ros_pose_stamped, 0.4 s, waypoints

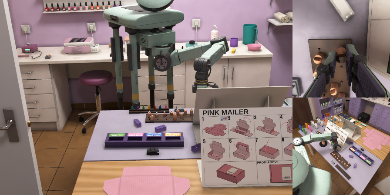R 677 -58 66, 0 0 -100, 82 -58 0, 16. Base. Camera 1973 -1147 830, -80 47 -38, 52 86 -4
pose: {position: {x: 0.6765, y: -0.0583, z: 0.0661}, orientation: {x: -0.888, y: -0.459, z: -0.003, w: 0.000}}
gripper: {position: 0.0158}
base: {forward: 0.0000, left: 0.0000, turn_left: 0.000}

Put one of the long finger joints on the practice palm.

pose: {position: {x: 0.7202, y: 0.0295, z: 0.1862}, orientation: {x: -0.884, y: -0.467, z: 0.000, w: 0.001}}
gripper: {position: 0.0000}
base: {forward: 0.0001, left: 0.0002, turn_left: 0.000}
